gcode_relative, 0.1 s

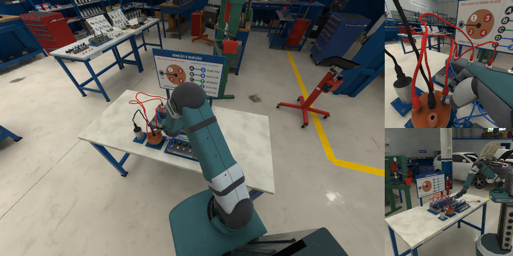R 645 167 919, 28 54 -80, 90 -43 2, 2, tips 15 35 124, 16 60 125, 7 44 64. Base. Head -19 49. Camera 13 147 1622, 62 -22 -76, -33 -94 0

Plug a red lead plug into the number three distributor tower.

G91 G1 X-0.1 Y-0.3 Z-2.1 A0.0 B0.0 C0.0 S0.0
M100 (thumb) 0.2 4.1 -1.0
M100 (index) 1.0 -3.0 -1.0
